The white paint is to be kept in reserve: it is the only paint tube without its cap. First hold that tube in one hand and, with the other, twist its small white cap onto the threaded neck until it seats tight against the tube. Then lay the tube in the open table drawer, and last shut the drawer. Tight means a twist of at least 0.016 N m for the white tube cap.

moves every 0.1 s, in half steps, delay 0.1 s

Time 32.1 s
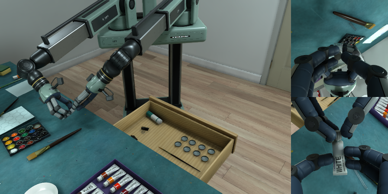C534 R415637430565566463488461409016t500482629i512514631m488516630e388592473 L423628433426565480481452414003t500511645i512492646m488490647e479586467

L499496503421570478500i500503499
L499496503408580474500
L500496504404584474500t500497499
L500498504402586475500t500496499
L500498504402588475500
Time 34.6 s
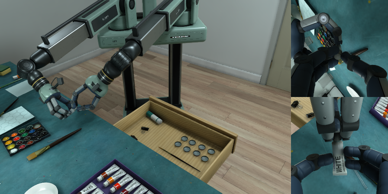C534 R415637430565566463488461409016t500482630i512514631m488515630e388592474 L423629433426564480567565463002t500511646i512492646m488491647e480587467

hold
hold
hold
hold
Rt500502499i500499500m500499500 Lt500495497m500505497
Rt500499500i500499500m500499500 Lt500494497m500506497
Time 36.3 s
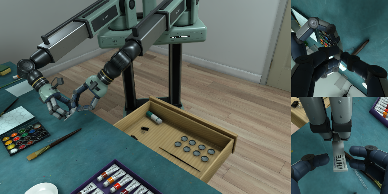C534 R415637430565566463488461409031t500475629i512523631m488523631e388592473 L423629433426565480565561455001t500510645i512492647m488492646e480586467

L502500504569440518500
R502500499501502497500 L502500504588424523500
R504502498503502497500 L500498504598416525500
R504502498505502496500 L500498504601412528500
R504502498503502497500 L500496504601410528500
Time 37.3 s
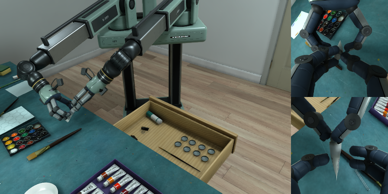C534 R416638430566565464486463408031t500475629i512523631m488523631e388593473 L423629434426565481503532595001t500510645i512492647m488492646e479586468

L498494501601410528500
L500494500601410528500
L500496500603410527500
L499496498603410527500
L501496497603410527500
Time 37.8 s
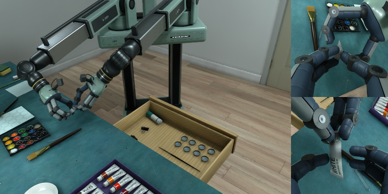C534 R416638430566565464486463408031t500475629i512523631m488523631e388593473 L422629434426565481445460574001t500510645i512492647m488492646e479586468

L501496497603410527500
L501496497603410527500
L500496496603410527500
L502496495603410527500
L503498497603410527500
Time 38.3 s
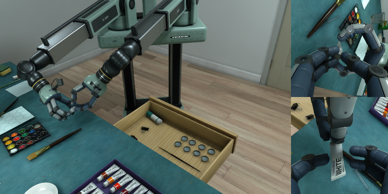C534 R416638430566565464486463408031t500475629i512523631m488523631e388593473 L422628433426565481437424486001t500510645i512492647m488492646e479586467

L504498498603410527500
L504500498594416525500
L504500498579430520500
L502500499557450515500
L502498499532472508500
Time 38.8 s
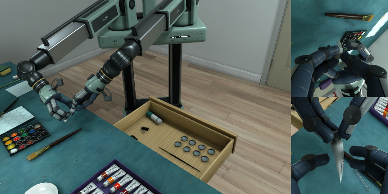C534 R416638430566565464486463408031t500475629i512523631m488523631e388593473 L423628433426565480476448418001t500510645i512492647m488492646e479586467

hold
hold
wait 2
R500496500t500506500i500494499m500495500
hold
Rm500495500
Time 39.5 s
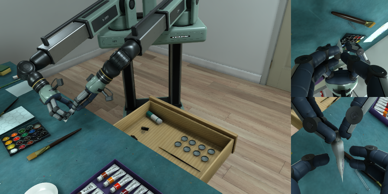C534 R416638430566565464486463408026t500478629i512521631m488521631e388593473 L423628433426565480481453414001t500510645i512492647m488492646e479586467

Rt500503500i500495500m500495500
Ri500495500m500495500
Rt500497500i500495500m500495500
Ri500495500m500495500
Ri500495500m500495500
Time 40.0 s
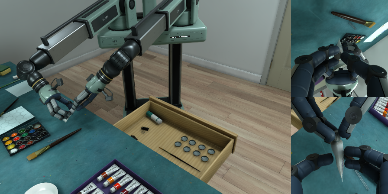C534 R415638430566565464486463408016t500480629i512514630m488514631e388593473 L423628433426565480481452414001t500510645i512492647m488492646e479586467

Ri500495500m500495500
Ri500495500m500495500
Ri500501500m500495500
Rt500503500i500499500m500500499
Rt500505499i500498499m500499499
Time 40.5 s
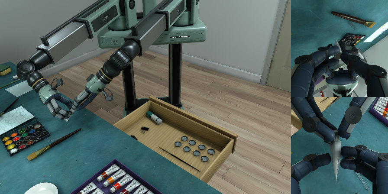C534 R415638430566565464486463408013t500478629i512510631m488507631e388593473 L423628433426565480481453414001t500510645i512492647m488492646e479586467

Rt500507498i500496498m500498498
hold
Rt500505498i500495498m500496498
hold
Rt500505498i500495498m500495498
Rm500496498
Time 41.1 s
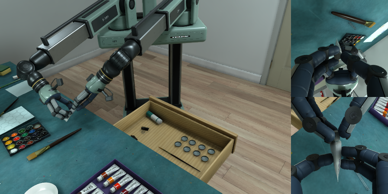C534 R415638430566565464486463408008t500482629i512509631m488507630e388593473 L423628433426565480481453414001t500510645i512492647m488492646e479586467

hold
Ri500495497
R500496500m500496498 L501498502481516495500
R501496497498498501500t500505498 L499498503451542488500
R501496497496496502500 L499496503424566481500
R501496497494496502500 L499496503409580476500
R501496497496496502500 L499496503404584474500
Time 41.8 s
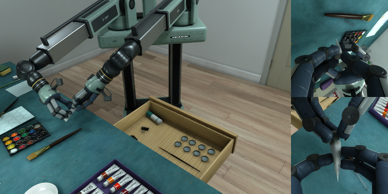C534 R415638429567565464487462408008t500482629i512508630m488507630e388593472 L422628433426564480459434437001t500510645i512492647m488492646e479586467

Rt500506497 L500498504404586474500
Ri500495497 L500498504402586475500
Rm500495498 L500500504402586475500
L502500504402586475500
L502500504402586475500
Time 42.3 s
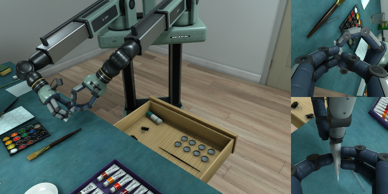C534 R415638429567565464489461409008t500482629i512508630m488507630e388593472 L422628433426564480433430524001t500510645i512492647m488492646e479586468

L502500504402586475500
L502500504402586475500
L503500503401584473500
L503502503401584473500
L503502503401586473500
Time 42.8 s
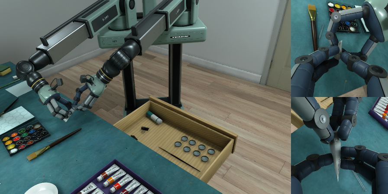C534 R415638429567565464489461409008t500482629i512508630m488507630e388593472 L422629434426564480461484591001t500510645i512492647m488492646e479586468

L504502500402586475500
L504500500404586474500
L504500498404586474500
L504500498401586473500
L504500498401586473500
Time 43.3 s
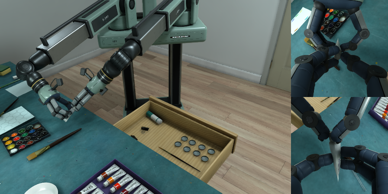C534 R415638429567565464489461409008t500482629i512508630m488507630e388593472 L423629434426565480522551583001t500510645i512492647m488492646e479586468

L504500498402586475500
L503498497402586475500
L503498497402586475500
L503498497401586473500
L501498497404584474500
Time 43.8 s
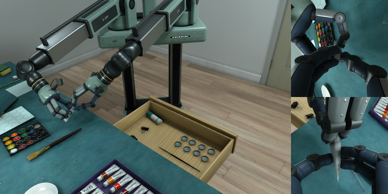C534 R415638429567565464489461409008t500482629i512508630m488507630e388593472 L423630433426564480564576506001t500510645i512492647m488492646e480587467

L501496497406582475500
L501496497409578476500
L501496497414576476500
L499496498419570479500
L499496498424566481500
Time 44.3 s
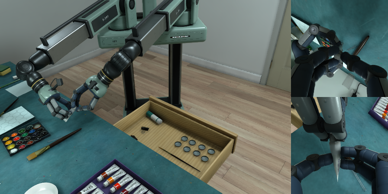C534 R415638429567565464489461409008t500482630i512508630m488507630e388593472 L423629433426565480556542428001t500510645i512492647m488492646e480586467

L500496500434558483500
L500496500443550483500
L500496500458536488500
Rt500507496i500496499
hold
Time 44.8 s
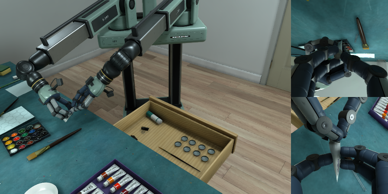C534 R415638429567565464489460409008t500482630i512508630m488506630e388593472 L423629432426565480527501404001t500510645i512490647m488494645e479586467

Lm500501500
hold
hold
Lt500496499i500504498
Lt500499500i500501500m500500499
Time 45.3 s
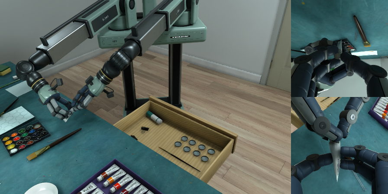C534 R415638429567565464489460409008t500482630i512508631m488506630e388593472 L423629432426565480525499403001t500510645i512490647m488494646e479586467

Lt500501500i500499500m500499500
Lt500503500i500497500m500496500
Lt500505499i500494499m500493500
Lt500510500i500491499m500487501
Lt500506500i500493499m500486501
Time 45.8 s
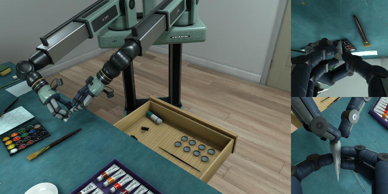C534 R415638429567565464489461409008t500483629i512508631m488507630e388593472 L423629432426565480525499403012t500516645i512484647m488488645e479586467

Li500497500m500492501
L504498500m500498500
L512492503m500501500
L523488508
L535482511508492503500
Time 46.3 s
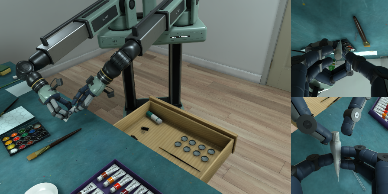C534 R415638429567565464489461409008t500483629i512508631m488507631e388593472 L424628433426565480525499403021t500519645i512481647m488481646e480586467

L546482515517482504500
L555484517525472507500
L563486520529468507500
L566488522532466508500
L568490521532466508500
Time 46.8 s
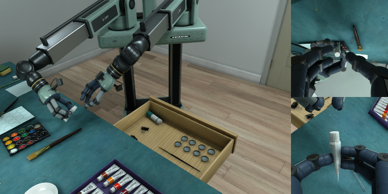C534 R415638429567565464489461409008t500483629i512508631m488507631e388593472 L435625436427565477541515410021t500519645i512481647m488482646e490583473

L568492521532464508500
L569492523532464508500
L569494523532464508500
L567496523532464508500
L569496523533464510500
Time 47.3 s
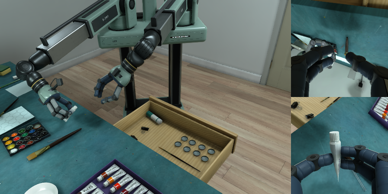C534 R415638429567565464489461409008t500483629i512508631m488507631e388593472 L449624441430566474561537429021t500519645i512481647m488482646e501581480

R504498500 L569498523531464511500
R514496503502502504500t500506497i500495497 L569500523531464511500
R530496504504504505500 L569500523531464511500
R555494507513510510500 L567502523531464511500
R579492507519514514500 L569502523531464511500
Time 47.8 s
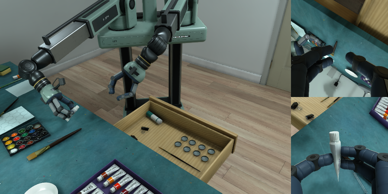C534 R419637429564568464488463408008t500483629i512508631m488507631e392591473 L463625445432567471572555457021t500519645i512481647m488482646e512581487

R600490509523520518500 L567504523531464511500
R609490510527524521500 L569504523529464511500
R610492511528526525500 L567504523529462511500
R607492510528528525500 L567506523529462511500
R602494508526528526500 L567506523529462511500
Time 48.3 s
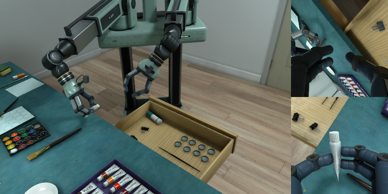C534 R440636432548582469477478405008t500483629i512508631m488507631e419583474 L477626450434568467574567490021t500519645i512481647m488482646e522581494

R598496510526530526500 L567508523530464513500
R595498509525530526500 L567508523528464514500
R595500509523532527500 L567510523528464514500
R595504509523532527500 L567510523528462514500
R597508508521534528500 L567512523528462514500
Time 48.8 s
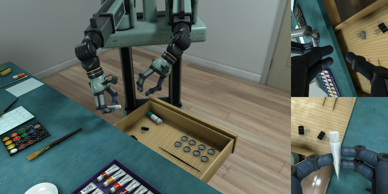C534 R459637434525594477460488409008t500483629i512508631m488507631e447577472 L491628455437569464565572523021t500519645i512481647m488482646e532582501

R597512508519534529500 L565514524528462514500
R600520509517534530500 L564514522528462514500
R602532508517534530500 L564516518528462514500
R602548508515532529500 L565516513526464515500
R595572507512530528500 L566518506526462515500
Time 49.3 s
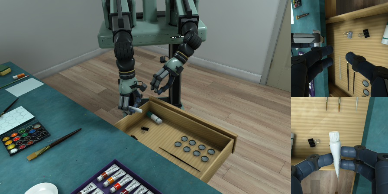C534 R479643435500599487441489420008t500483629i512508631m488507631e475579468 L504631459439569461547571553021t500519645i512481647m488482646e541584507

R582596508510526522500 L564520503526462515500
R560616507506518515500 L566520502526462515500
R538626503 L566522502527462517500
R519622503 L567524504525462517500
R507610501 L565526504525462517500
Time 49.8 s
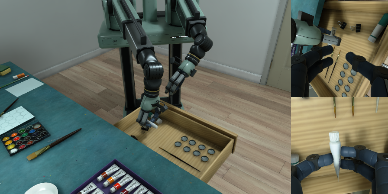C534 R491665436488599492433486427008t500483629i512508631m488507631e492599464 L518636459442570458521563575021t500519645i512481647m488482646e551587509

R503586501 L565528509525462517500
R501562502 L564530512525462517500
R501542502 L565532513525462517500
R500528500 L561534515523462518500
R500520500 L560538518523462518500
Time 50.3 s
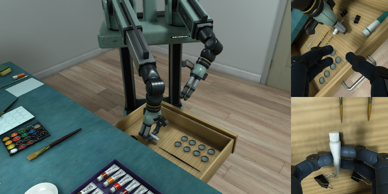C534 R492679437488599492433486427008t500483629i512508631m488507631e492611464 L532643461445570455492549587021t500519645i512481647m488482646e560592512

R500514500 L556540519523462518500
L553544523523462518500
L550546524523462518500
L544550527523462518500
L538554527523462518500
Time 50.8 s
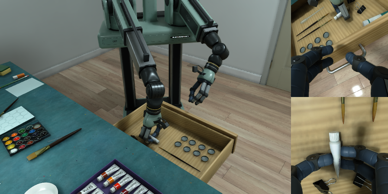C534 R492681437488599492433486427008t500483629i512508631m488507631e492612464 L543652466448570452462531587021t500519645i512481647m488482646e567599517

L528558529522462521500
L520562531522462521500
L512564532521462519500
L502562530521464519500
L496556526518468516500
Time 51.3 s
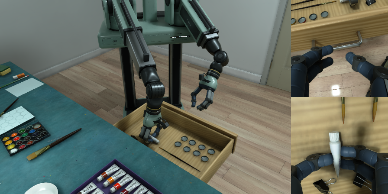C534 R492681437488599492433486427008t500483629i512508631m488507631e492612464 L547665472451571449436511576021t500519645i512481647m488482646e568609523

L491546519515474515500
L491534510511482510500
L493522503508488508500
hold
hold
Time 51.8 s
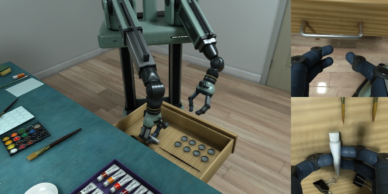C534 R492681437488599492433486427008t500483629i512508631m488507631e492612464 L546672474452571448426500568021t500519645i512481647m488482646e567615525

hold
Rt500505498 Lt500499500i500501500
Rt500503499i500497498m500498499 Lt500496500i500505500m500504500
Rt500499500i500501500m500501500
R500496500t500498500i500502500m500502500 Lt500496500i500505500
R500494500t500496500i500504500m500504500 Lt500496500i500505500m500504500
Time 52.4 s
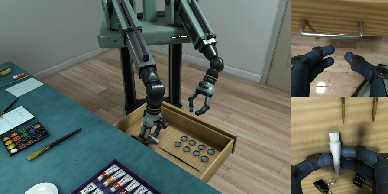C534 R492681437488599492433486427010t500481630i512509631m488508631e492612464 L546672474452571448426500567014t500516645i512485647m488484646e567615525

R500484500t500489499i500515499m500516499 Lt500496500i500505500m500504500
R500470500t500486501i500517499m500518500 Lt500496501i500505500
R500444500t500493501i500513500m500514500 Lt500496500i500506499m500504500
R498416501t500500501 L499498498t500495500i500506500m500504501
R496390500i500502500 L492498492t500494500m500504501
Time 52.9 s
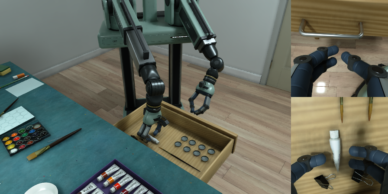C534 R492675437488599492433486427039t500469630i512525631m488525631e492606465 L546672474452571448426500567002t500510646i512492646m488489646e567615525

R496370500497500499500t500503499 L485498485i500503500m500505500
R491360500488498497500 L480500478t500497499i500503499m500503499
R485358500477496492500 L476500475t500488493i500511495m500511495
R476364500467494488500 L475498474t500480488i500517492m500516492
R465370500459494485500 L474498470t500475484i500520488m500520489
